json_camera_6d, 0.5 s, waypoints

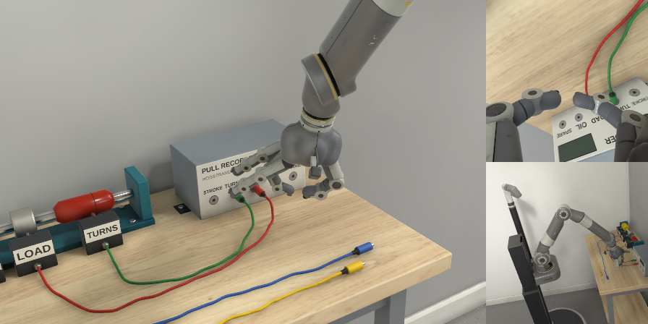R 108 63 1147, -12 75 65, -99 -14 -2, 15, tips 0 -20 158, 30 124 157, 0 18 160, -30 125 157. Camera 624, -5 -91 -42
{"arm": {"position": [0.108, 0.063, 1.147], "rotation": [-0.076, 0.645, -0.761, -0.989, -0.144, -0.024], "gripper": 0.015, "thumb": [0.000, -0.020, 0.158], "index": [0.030, 0.124, 0.157], "middle": [0.000, 0.018, 0.160], "ring": [-0.030, 0.125, 0.157]}}

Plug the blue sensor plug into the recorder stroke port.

{"arm": {"position": [0.167, 0.087, 1.086], "rotation": [-0.568, 0.539, -0.621, -0.822, -0.341, 0.456], "gripper": 0.014, "thumb": [0.000, -0.020, 0.158], "index": [0.030, 0.124, 0.157], "middle": [0.000, 0.018, 0.160], "ring": [-0.030, 0.125, 0.157]}}
